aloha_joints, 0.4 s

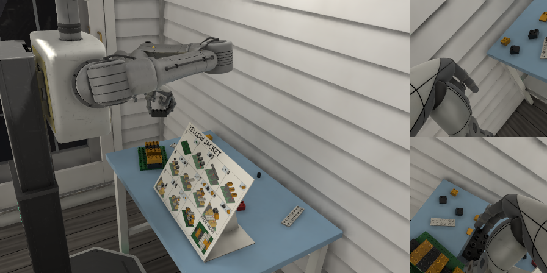R joints 95 12 -80 112 -118 98 -52, 395 133 990, -7 8 -99, 99 -15 -8, 58, tips 13 15 134, 25 90 135, 7 88 135, -12 47 60. L joints -12 60 6 126 58 -64 6, 474 472 901, 0 0 -100, -94 33 0, 49, tips 11 -6 134, 16 -95 135, 7 -47 80, -11 -44 71. Torso joints 753. Base. Camera -170 -1097 1572, 49 74 -46, 85 -52 6
[-0.208, 1.049, 0.103, 2.197, 1.017, -1.121, 0.109, 0.48, 0.011, -0.006, 0.134, 0.016, -0.095, 0.135, 0.007, -0.047, 0.080, -0.011, -0.044, 0.071, 1.659, 0.214, -1.401, 1.951, -2.063, 1.718, -0.914, 0.56, 0.013, 0.015, 0.134, 0.025, 0.090, 0.135, 0.007, 0.088, 0.135, -0.012, 0.047, 0.060, 0.753, 0.000, 0.000, 0.000]

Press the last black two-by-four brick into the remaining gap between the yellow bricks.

[-0.209, 1.050, 0.104, 2.197, 1.019, -1.120, 0.108, 0.48, 0.011, -0.006, 0.134, 0.016, -0.095, 0.135, 0.007, -0.047, 0.079, -0.011, -0.043, 0.070, 1.520, 0.067, -1.565, 1.850, -2.219, 1.756, -0.738, 0.42, 0.015, 0.054, 0.124, 0.023, 0.069, 0.132, 0.007, 0.068, 0.130, -0.011, 0.046, 0.060, 0.752, 0.000, 0.000, 0.000]
